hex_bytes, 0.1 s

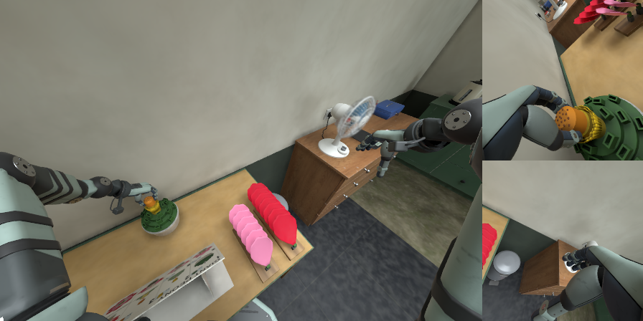R 346 304 307, 0 100 0, 3 0 100, 81, tips 13 -10 103, 18 89 104, 3 90 105, -11 90 102. L -390 609 367, -2 100 -3, -65 -3 -76, 29, tips 12 -15 105, 20 -56 105, 5 -56 104, -9 -36 47. Base. Camera 825, 0 71 71, 100 0 0

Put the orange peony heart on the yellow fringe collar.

80080080080080080000080080080080080080080080080080080080080B7FD8028028129F9D57800800800800800800800800800800800800800800800
